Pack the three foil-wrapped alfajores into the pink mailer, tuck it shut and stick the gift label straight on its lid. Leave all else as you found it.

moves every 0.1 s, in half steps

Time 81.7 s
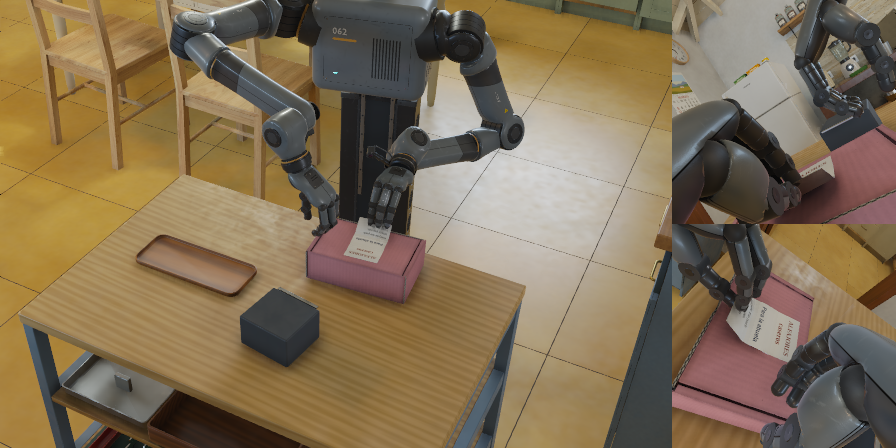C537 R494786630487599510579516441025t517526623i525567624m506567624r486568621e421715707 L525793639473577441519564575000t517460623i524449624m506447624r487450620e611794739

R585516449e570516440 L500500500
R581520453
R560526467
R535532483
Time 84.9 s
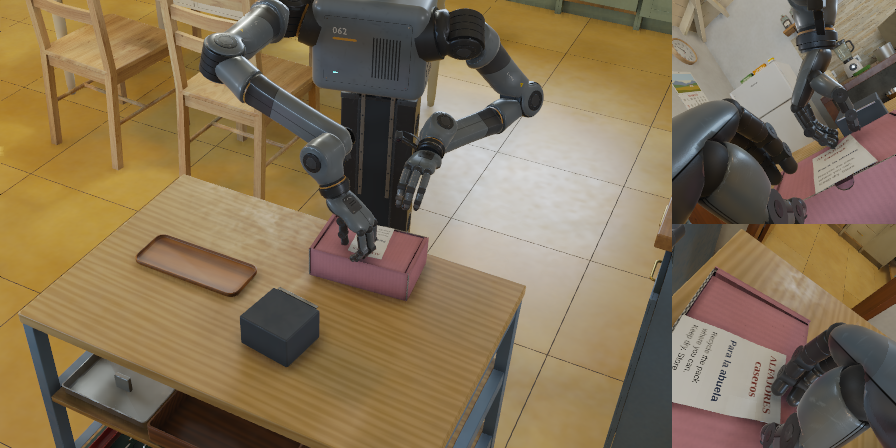C537 R512795621489599507580514441026t517526624i525568625m506569625r486568621e439723694 L542791653473576441519564574022t517473623i525434625m506434625r486434621e625781758

L499504493
Rm500501501
L500502496
Rm500501501
hold
R495518502
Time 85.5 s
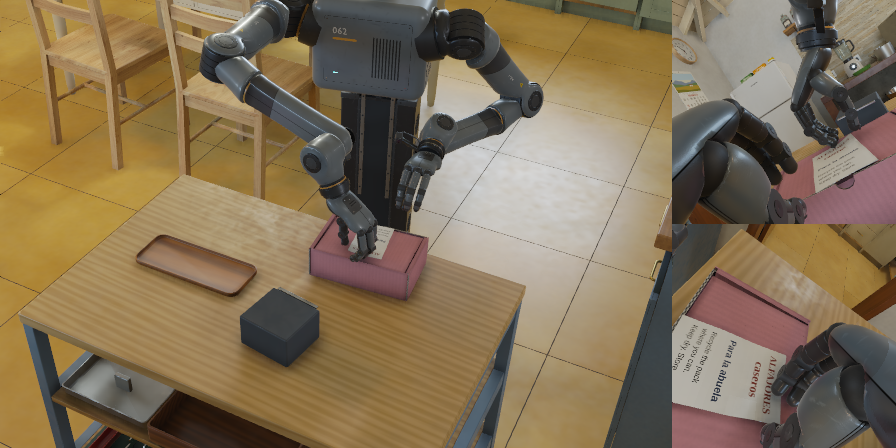C537 R512795621489599507580514441026t517526624i525568625m506568625r486568621e439723694 L542791652473576441519564574022t517473623i525434625m506434625r486434621e625781758

R495510502m500500501
R496508507
R502508517m500499500
R510510528i500504500
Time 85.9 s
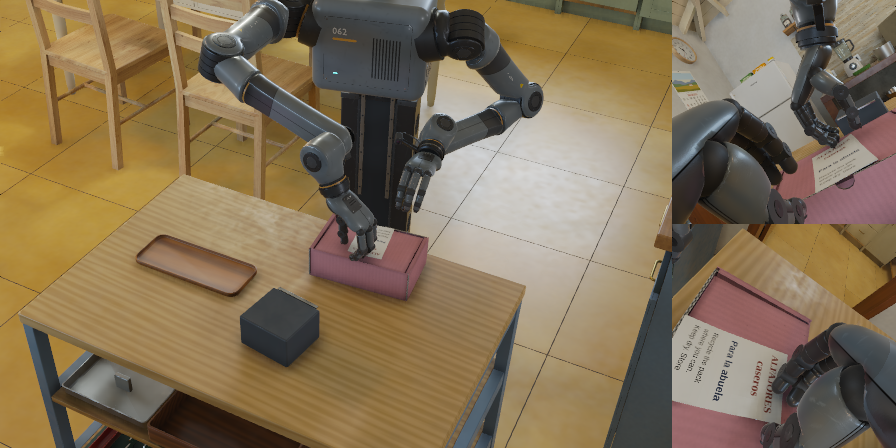C537 R512795621488599508580514441027t517526624i526570625m506568626r486568621e438722695 L542791652473577441519564575022t517473623i525434625m506434625r486434621e625781758

R512510532m500500499
R514508533i500502500
R515508531i500501500
R514508533m500499499
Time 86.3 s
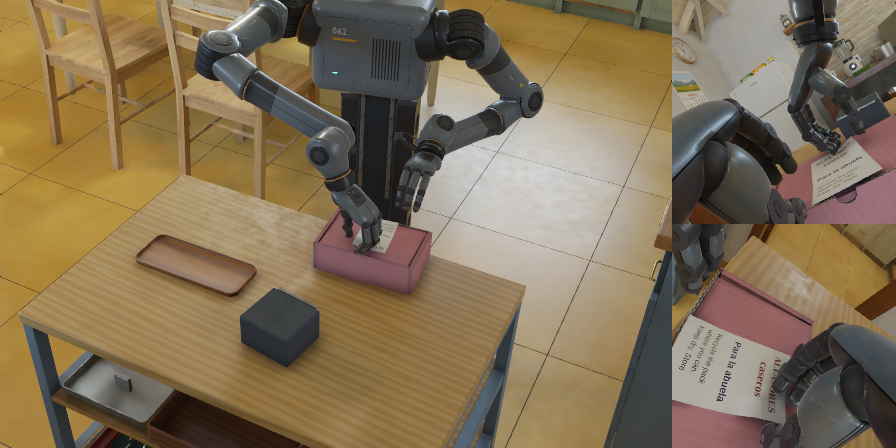C537 R515795628488599508579514441027t517526624i526570625m506568625r486568621e436722696 L542791652473577441519564574022t517473623i525434625m506434625r486434621e625781758

R512508532502502501500i500500501
R514508533i500500501
R514508533i500500501
R512508532
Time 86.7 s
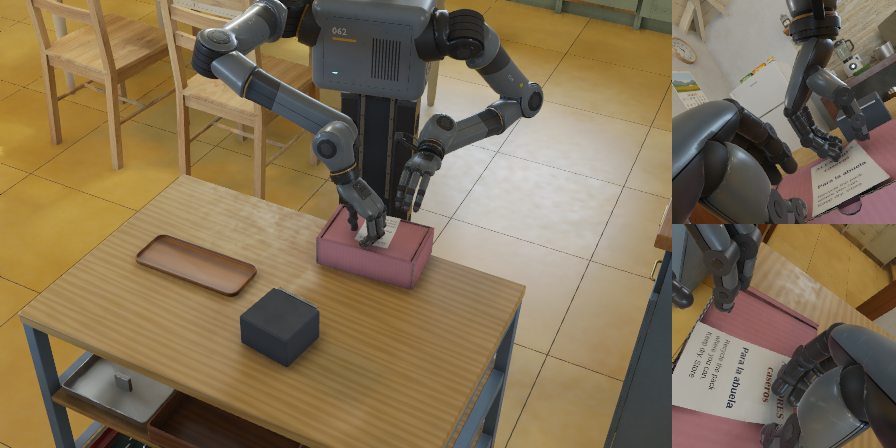C537 R517795633488599508579514440025t517526624i525568625m506567624r486568621e434721697 L542791652473577441519564574022t517473623i525434625m506434625r486434621e625781758

R513508530
R513508530
R512508532
R510506528
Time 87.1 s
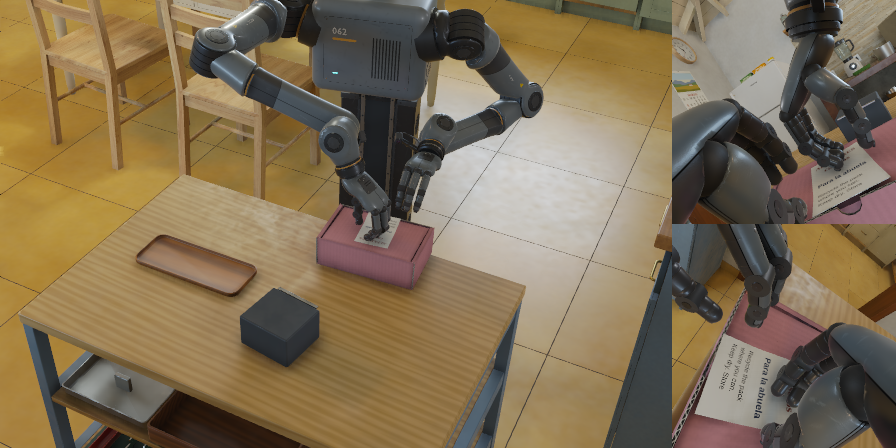C537 R521795640488599508579514440025t517526624i525567625m506567624r486568621e433721697 L542791652473577441519564574022t517473623i525434625m506434625r486434621e625781758

R505506516m500500501
R502508505
hold
Ri500503500
Rm500501500
hold
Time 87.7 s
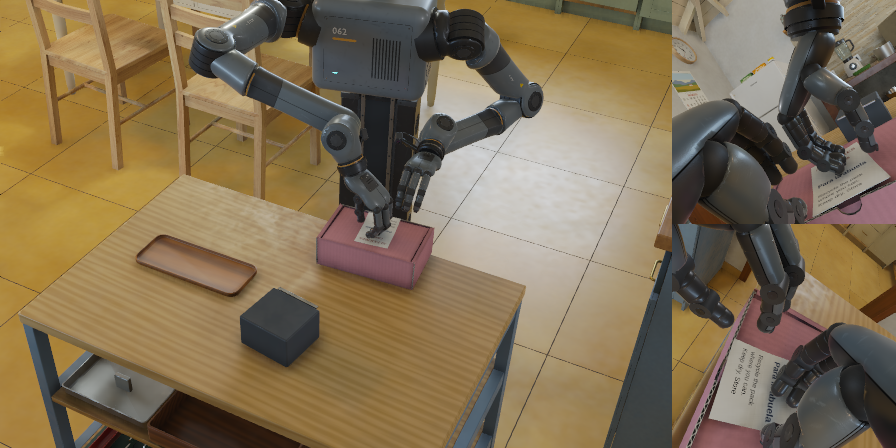C537 R522796642488599509579514440025t517526624i525567624m506567624r486568621e433721697 L542791652473577441519564574022t517473623i525434625m506434625r486434621e625781758

L506504497500502496500
L525512489498504483500
Ri500503501 L539520483498506471500
L544522479497506469500
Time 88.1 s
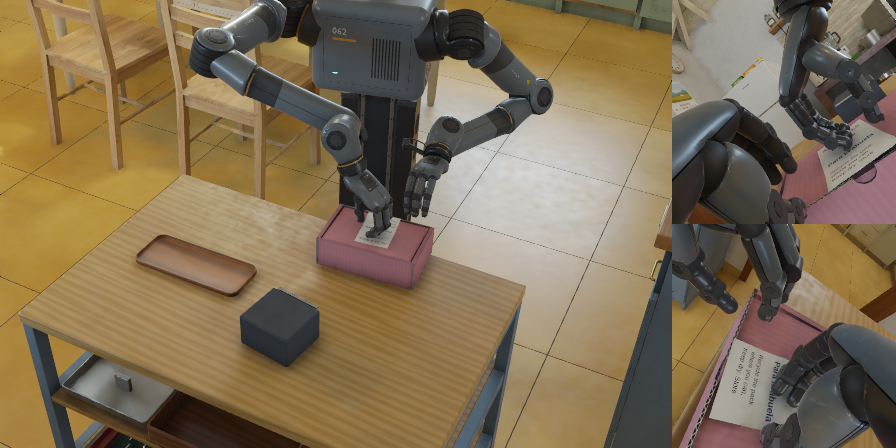C537 R521796642488599509579514440025t517526624i525567624m506567624r486568621e433721697 L548794649483579441531561573022t517473623i525434625m506434625r486434621e630777755

L540524481498506471500
L531528485497504476500
L520530488497502485500
Ri500504501m500502501 L508528490
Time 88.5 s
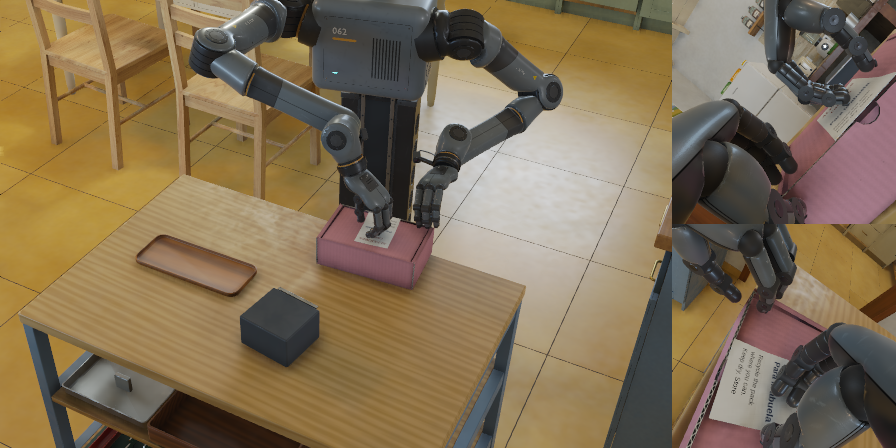C537 R521796642488599509579514440025t517526624i525567625m506567624r486568621e433721697 L555800646493580440542557571022t517473623i525434625m506434625r486434621e635773752

L500524496501500498500
L498516499e500500496
L501514498
hold
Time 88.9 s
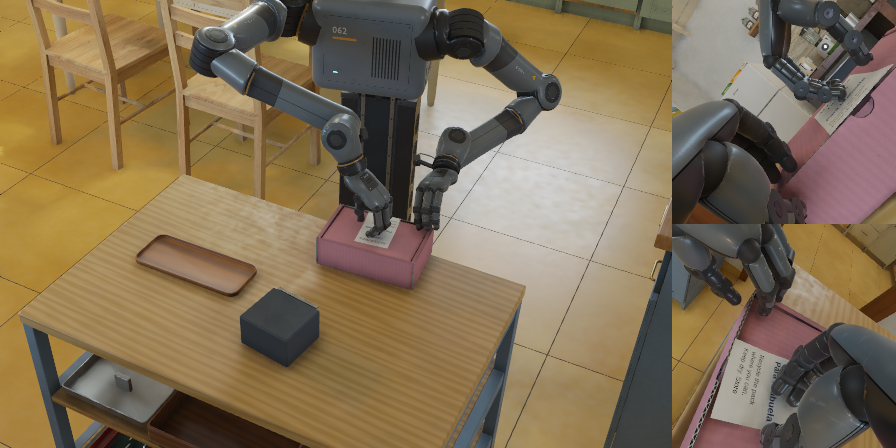C537 R521796642488599508579514440026t517526624i525568625m506568625r486568621e433721697 L555801646494579439542557570024t517473623i525433625m506433624r486434621e634773752

hold
R496508491 L496514486
R491508479 L490514476
R484508466 L487514465i500501499
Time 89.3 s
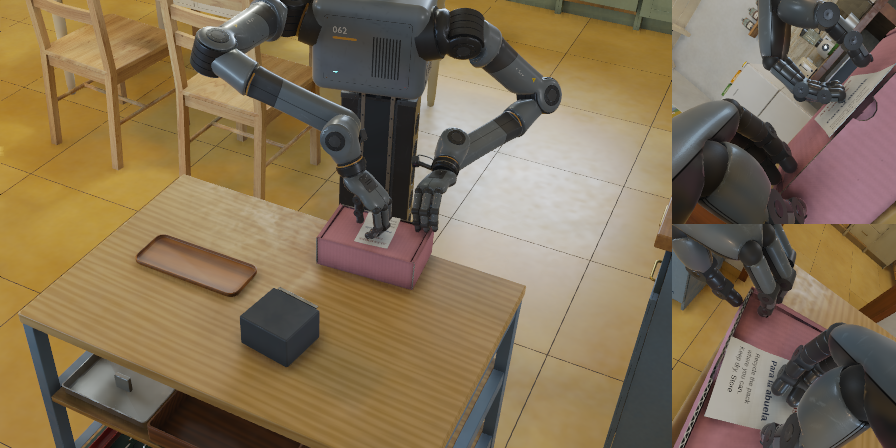C537 R521795640488599508579514441026t517526624i525568625m506568625r486568621e434721697 L553801644493579439542557570023t517473623i525434625m506434624r486434621e634775749

R481508460 L485514457m500500501
R479508459m500501500 L485514457r500502500
R483508465 L485514462t500496499i500503500r501506500
R495510493 L491514475t501494499i500504500m500501500
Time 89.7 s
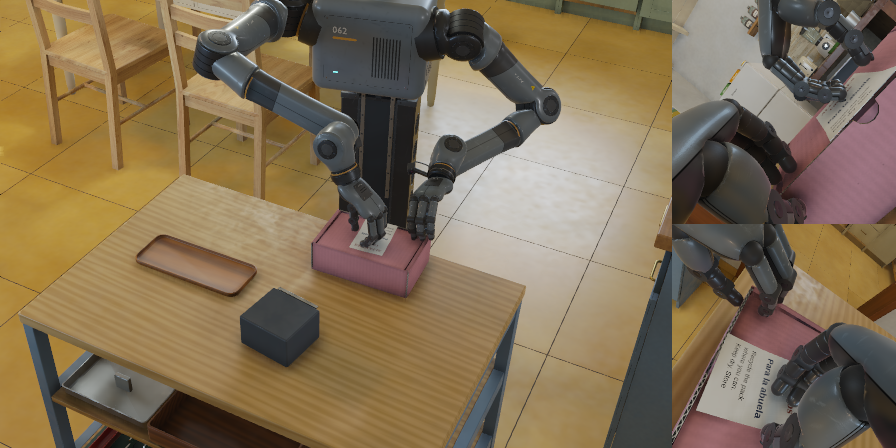C537 R518795633488599509579514441026t517526624i525568625m506568624r486568621e435722696 L551801637494579439542557570023t517473623i525434624m506434624r486436621e632778741

R505510519i500502500 Lt501494499
R512510536m500500501
R514510537e496494503
R519510527
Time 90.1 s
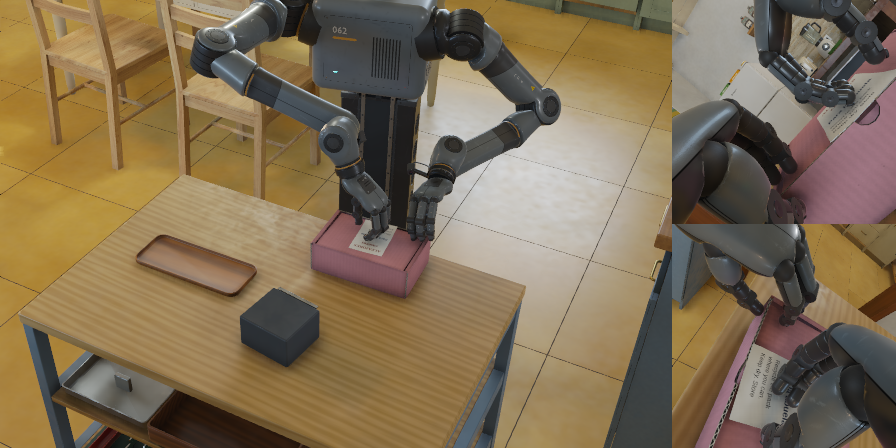C537 R521796640488599508579514440026t517526624i525568625m506567625r486568621e434721697 L550801636493579439542557570022t516473623i525435624m506435624r486440621e632778740

R527510513
R531510497
R529508482
R513506468m500503501 Lt501495499i500503499
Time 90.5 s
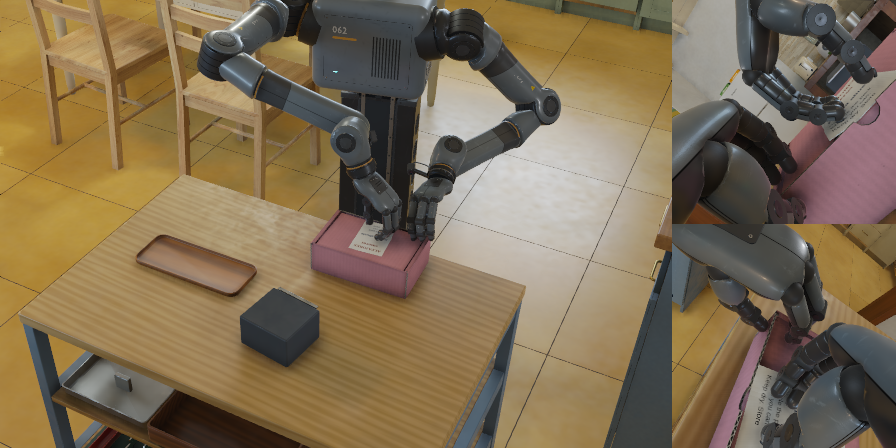C537 R527796639488599509579515440023t517526624i525564623m506566624r486568621e438722695 L551801636493579439542557570022t516473623i525435625m506434624r486440621e632778740

R497506460502500501500m500504501 Lt501496499i500502499
R489508455i501506502
R484508455i501507502 Lt501495499i500503500
R483508456i500504501m500504501 Lt501494499i500504500
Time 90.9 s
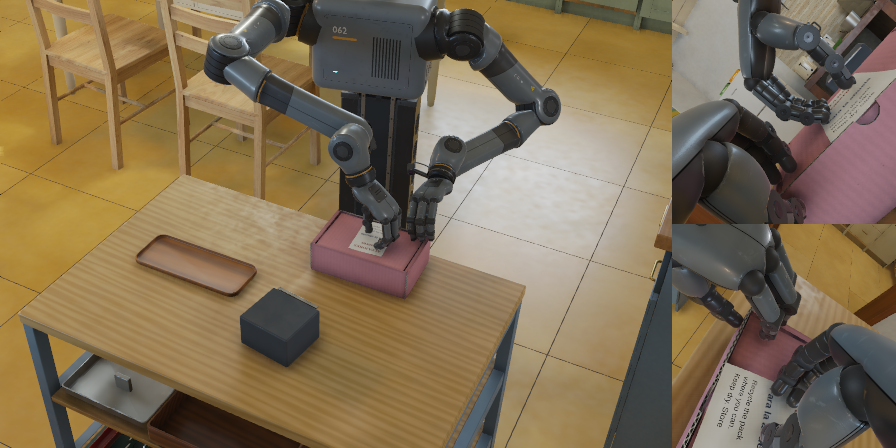C537 R525795631488599509579515440025t517526624i525567625m506567624r486568621e441723693 L551801636493579440542557570023t516473623i525434624m506434624r486440621e632778740

R483508456
R480508457e513502493
R477508460e511500492
R469510478
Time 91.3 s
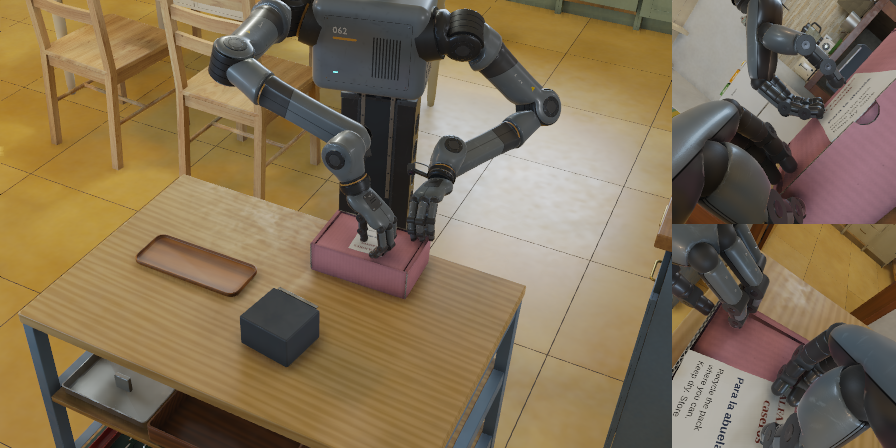C537 R522795623488599509579515441026t517526624i525568625m506568624r486568621e444724692 L551801636493579439542557570022t516473623i525434625m506434624r486440621e632778740

R459510496i500503501
R455510507 Lt501496499
R455512511m500500501 Li500503499m500501500
R459514516i500499500m500498500
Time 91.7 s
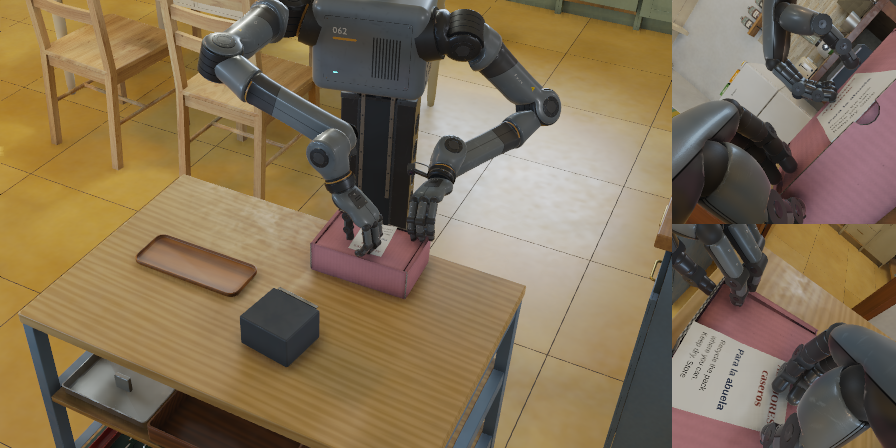C537 R515795625489599508579514440029t517526624i526572626m506570625r486568621e438723695 L550801636493579439542557570022t516473623i525434625m506434624r486440621e632778740

R467514523i500497499 Lt501496500
R483514530m500498499 L498514495
R500514537i500496499 Lt501494499i500504499
R510512540e489490508
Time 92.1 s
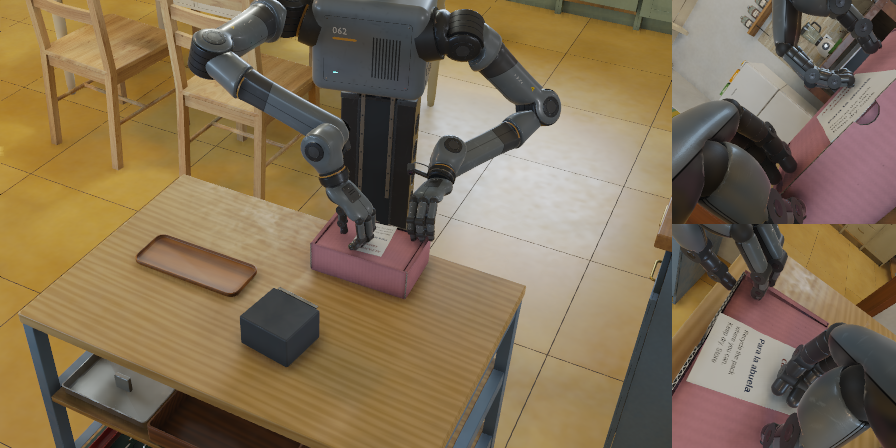C537 R512795632488599508579514440025t517526624i525567624m506567624r486568621e432722698 L550801636493579440542557570022t516473623i525434624m506434624r486440621e632778740

R510510540i500499500 Lt501495499
R511510538
R511510538
R511508538i500501501
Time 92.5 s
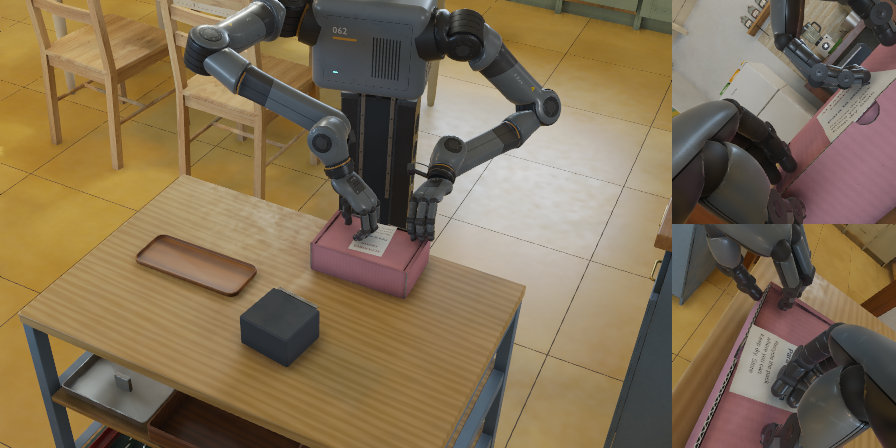C537 R515796641488599508579515440024t517526624i525566624m506567624r486568621e430721700 L550801636493579440542557570022t516473623i525434624m506434624r486440621e632778740

R512508536
R508508523i500502501m500502501
hold
Ri500503501
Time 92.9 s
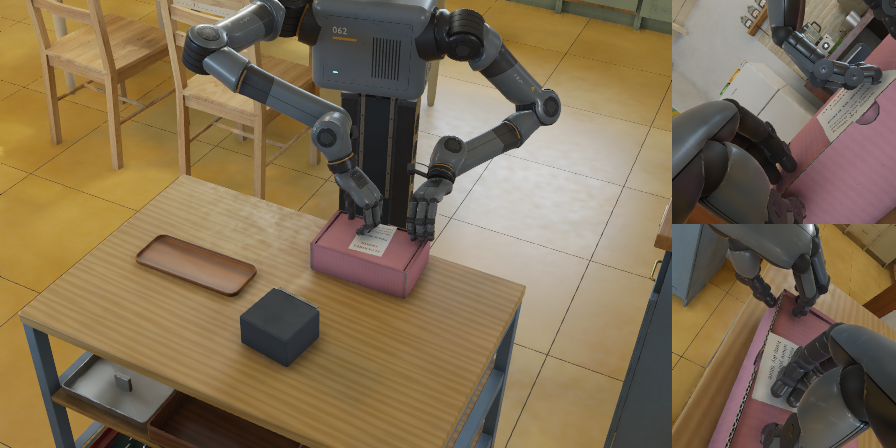C537 R516796645488599508579515440024t517526624i525565625m506567624r486568621e428721701 L550801636493579439542557570022t516473623i525434624m506434624r486440621e632778740

Ri500504501
R499508502
R501510510
R505510519i500504501
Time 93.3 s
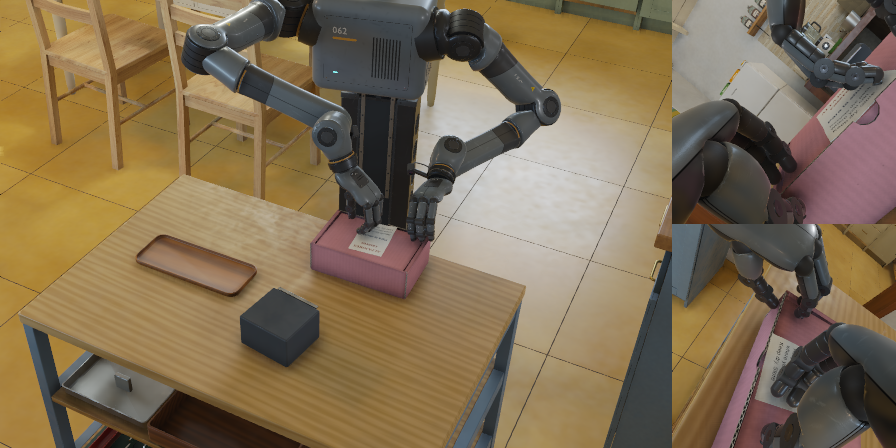C537 R517796646488599508579515440025t517526624i525566625m506568625r486568621e428721701 L550801636493579440542557570022t516473623i525434624m506434624r486440621e632778740

R514510512i500504501
R522510498i500504500
R527510488i500505501e523500483
R529508484i501506501e526498482
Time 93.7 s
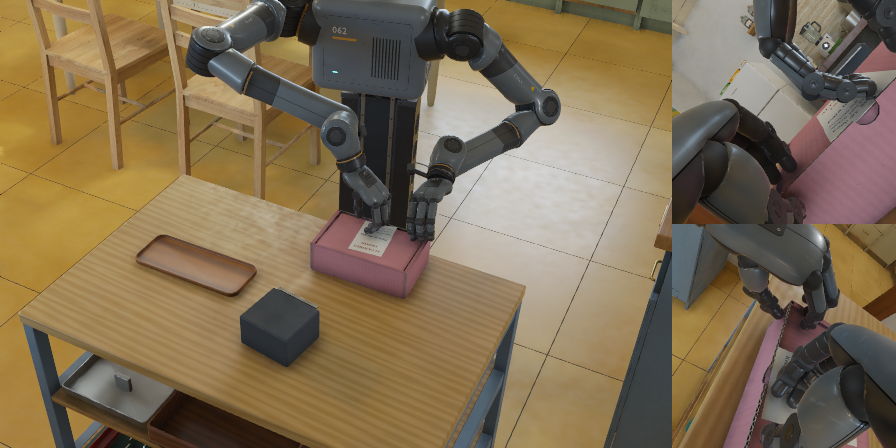C537 R522796646488599509579515440024t517526624i525565624m506566624r486568621e431721699 L550801636494579439542557570022t516473623i525434624m506434624r486440621e632778740

R527508485i501507501m500503501
R527508485
R527508485m500504501
R524508486i501507501
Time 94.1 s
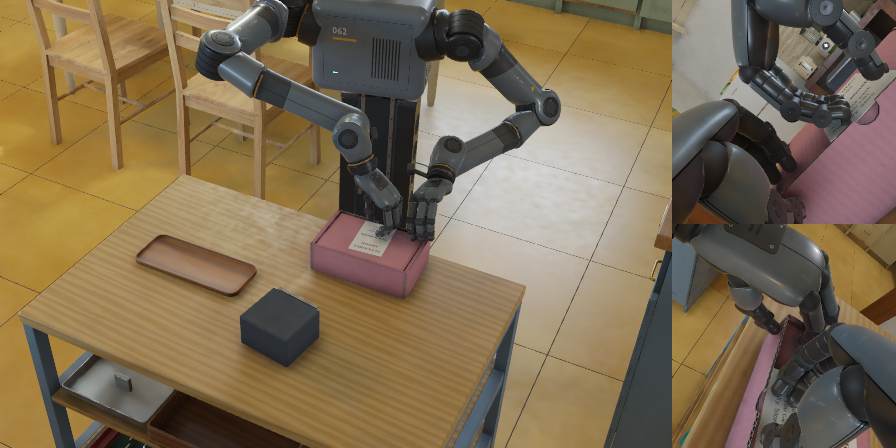C537 R528796644488599509579515440024t517526624i525566624m506567624r486568621e437722695 L550801636494579439542557571022t516473623i525434624m506434624r486440621e632778740

R515508490m500504502
Ri501508502
hold
R500510496i501509502
